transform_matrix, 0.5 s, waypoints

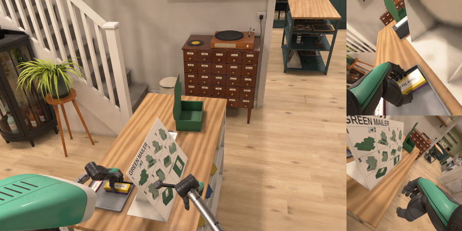R 440 -278 999, -1 1 -100, 100 9 -1, 41, tips 15 19 124, 21 75 126, 4 74 125, -13 76 122, -27 77 110. L 588 120 836, -1 -9 -100, -100 -2 1, 51, tips 15 -14 124, 22 -80 125, 4 -80 125, -13 -80 122, -27 -82 109. Base. Camera -279 -476 1884, 80 26 -55, 27 -96 -6
right matrix: -0.086 0.996 -0.007 0.440 0.996 0.086 0.006 -0.278 0.007 -0.006 -1.000 0.999; gripper: 0.041; thumb: 0.015 0.019 0.124; index: 0.021 0.075 0.126; middle: 0.004 0.074 0.125; ring: -0.013 0.076 0.122; little: -0.027 0.077 0.110
left matrix: 0.018 -1.000 -0.008 0.588 -0.996 -0.017 -0.087 0.120 0.087 0.009 -0.996 0.836; gripper: 0.051; thumb: 0.015 -0.014 0.124; index: 0.022 -0.080 0.125; middle: 0.004 -0.080 0.125; ring: -0.013 -0.080 0.122; little: -0.027 -0.082 0.109
base: 0.000 0.000 0.000

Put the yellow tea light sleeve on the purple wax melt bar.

right middle: 0.004 0.074 0.126; ring: -0.013 0.075 0.122
left matrix: -0.222 -0.975 -0.027 0.583 -0.971 0.224 -0.082 0.139 0.086 0.008 -0.996 0.866; gripper: 0.049; thumb: 0.015 -0.015 0.124; index: 0.021 -0.079 0.125; middle: 0.004 -0.079 0.125; little: -0.027 -0.081 0.109
